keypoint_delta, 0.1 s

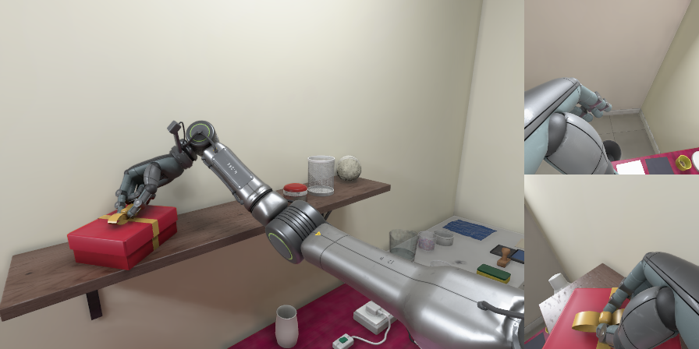R -311 233 621, -22 69 -69, -94 3 33, 5, tips 19 38 148, 20 68 149, 7 53 75, -12 51 67, -26 50 60. L -229 119 -316, -35 76 55, 77 -10 63, 114, tips 18 13 147, 25 -124 148, 5 -124 149, -15 -125 145, -33 -123 122. Camera 1672, -1 25 97, 100 3 0

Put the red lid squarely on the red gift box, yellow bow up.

R500501500504499499495500502t500499500i500501500m500499500r500500500l501499501 L500500500499500501499500501
